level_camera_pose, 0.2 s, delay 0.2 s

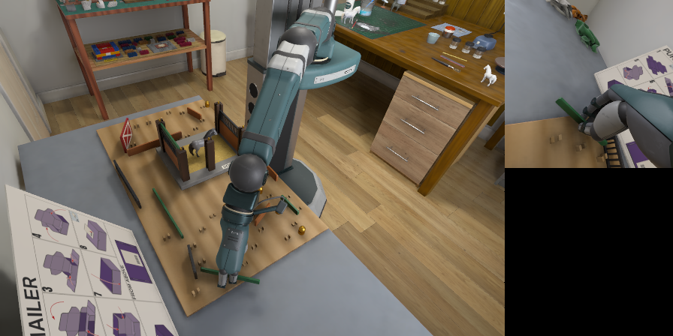R -14 622 291, -9 100 -1, -23 -3 -97, 1, tips 15 38 124, 23 53 125, 6 54 125. Base. Camera 653, 4 70 71, 100 -6 0
R497656323491600499477497403001t500500500i500500500m500500500 B500500500

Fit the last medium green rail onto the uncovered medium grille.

R497637324491600499477497403000t502519493i498490496m499491495
